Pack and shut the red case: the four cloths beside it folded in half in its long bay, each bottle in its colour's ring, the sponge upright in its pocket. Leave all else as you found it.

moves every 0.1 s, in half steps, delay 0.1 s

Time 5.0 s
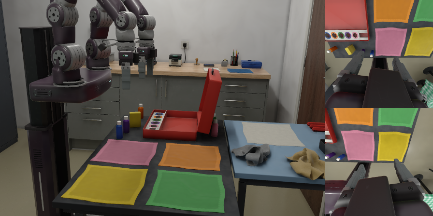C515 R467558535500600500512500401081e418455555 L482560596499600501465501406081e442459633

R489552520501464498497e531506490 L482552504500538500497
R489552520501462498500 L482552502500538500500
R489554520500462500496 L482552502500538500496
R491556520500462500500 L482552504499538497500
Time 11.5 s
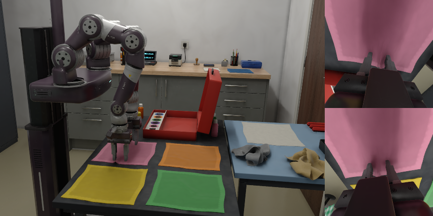C515 R458641554501600500599499488039e473516553 L464641599500600500401500513038e465514597

hold
R499498502 L499498502
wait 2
L497500501
R497500501
R498500499500500500492 L497500501500500500492
hold
R499502502 L500502500
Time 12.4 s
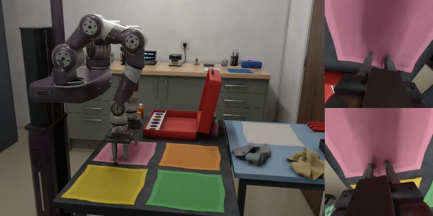C515 R458641554501600500599499488031e473516553 L464641599500600500401500513030e465514597

R499504502500500500494 L500504500500500500495
hold
hold
R497502501500500500493 L500502500498500499492
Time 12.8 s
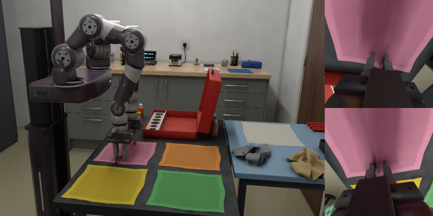C515 R458641554501600500599499488025e473516553 L464641599500600501401500513026e466514597

hold
hold
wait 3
R499498502 L499498502
hold
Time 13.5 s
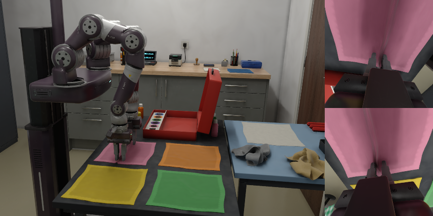C515 R458641554501600500599499487019e473516553 L464641599500600500401500513019e466514597

L497500501500500500503
hold
hold
R497502501500500500491 L499502502500500500490
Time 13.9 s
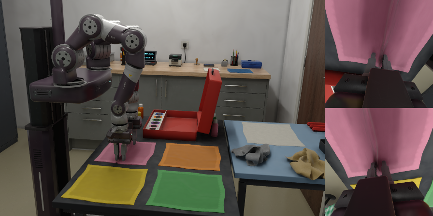C515 R458641554501600500599500487018e473516553 L464641599500600500401500513021e466514597

R497502501500500500491 L499502502500500500490
R497502501500500500494 L499502502500500500494
R500502500500500500495 L500502500500500500494
L500502500500500500494
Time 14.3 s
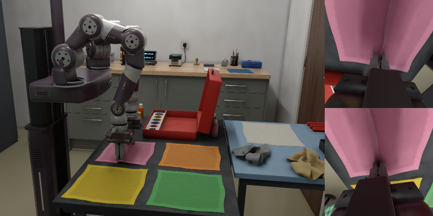C515 R458641554501600500599499488004e473516553 L464641599500600500401500513012e466514597

hold
hold
R500502500500500500490
hold
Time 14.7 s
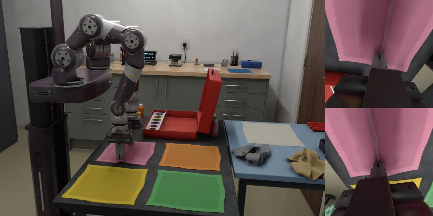C515 R458641554501600500599499488004e473516553 L464641599499600500401499513004e466514597

L500502500
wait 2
R498498499 L500496500
R498490499 L500488500
R498476499 L500476500
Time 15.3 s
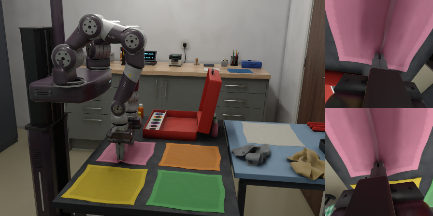C515 R458640554500600500599500488003e473515553 L464641599500600500401499513004e465513597

R497464501 L499462502
R497450501 L497450501
R497442501 L497442503
R499438502 L497438503
